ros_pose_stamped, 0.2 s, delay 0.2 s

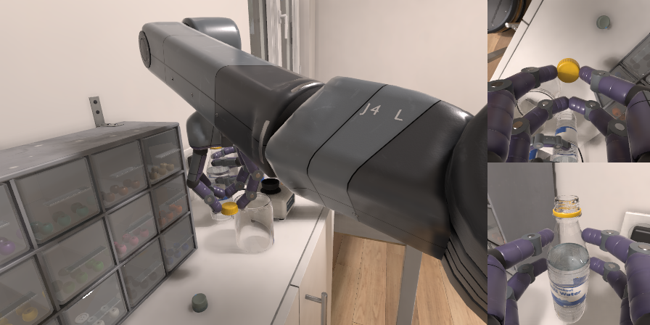R 784 -31 155, 83 54 -14, 54 -84 0, 34, tips 22 -27 175, 22 26 174, -22 36 175, -22 -37 176. L 664 141 164, 3 -4 -100, 80 61 -1, 25, tips 22 21 176, 22 -23 176, -22 -7 171, -22 8 171. Camera 408 547 390, 44 -84 -32, -89 -44 -7
right_pose: {position: {x: 0.7842, y: -0.0306, z: 0.1547}, orientation: {x: -0.725, y: -0.215, z: -0.628, w: 0.185}}
right_gripper: {position: 0.0335}
right_thumb: {thumb_x: 0.0222, thumb_y: -0.0269, thumb_z: 0.1746}
right_index: {index_x: 0.0221, index_y: 0.0258, index_z: 0.1743}
right_middle: {middle_x: -0.0221, middle_y: 0.0356, middle_z: 0.1755}
right_ring: {ring_x: -0.0221, ring_y: -0.0373, ring_z: 0.1756}
left_pose: {position: {x: 0.6636, y: 0.1412, z: 0.1640}, orientation: {x: 0.444, y: 0.896, z: -0.014, w: 0.022}}
left_gripper: {position: 0.0254}
left_thumb: {thumb_x: 0.0221, thumb_y: 0.0211, thumb_z: 0.1755}
left_index: {index_x: 0.0221, index_y: -0.0235, index_z: 0.1758}
left_middle: {middle_x: -0.0221, middle_y: -0.0068, middle_z: 0.1712}
left_ring: {ring_x: -0.0221, ring_y: 0.0079, ring_z: 0.1712}

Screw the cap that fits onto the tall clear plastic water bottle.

right_pose: {position: {x: 0.7592, y: -0.0064, z: 0.1554}, orientation: {x: -0.724, y: -0.214, z: -0.629, w: 0.185}}
right_gripper: {position: 0.0189}
right_thumb: {thumb_x: 0.0222, thumb_y: -0.0176, thumb_z: 0.1716}
right_index: {index_x: 0.0221, index_y: 0.0118, index_z: 0.1695}
right_middle: {middle_x: -0.0221, middle_y: 0.0134, middle_z: 0.1699}
right_ring: {ring_x: -0.0221, ring_y: -0.0152, ring_z: 0.1707}
left_pose: {position: {x: 0.6844, y: 0.1008, z: 0.2588}, orientation: {x: 0.129, y: 0.992, z: 0.000, w: 0.019}}
left_gripper: {position: 0.0105}
left_thumb: {thumb_x: 0.0221, thumb_y: 0.0055, thumb_z: 0.1696}
left_index: {index_x: 0.0221, index_y: -0.0006, index_z: 0.1672}
left_middle: {middle_x: -0.0221, middle_y: 0.0011, middle_z: 0.1676}
left_ring: {ring_x: -0.0221, ring_y: 0.0002, ring_z: 0.1674}
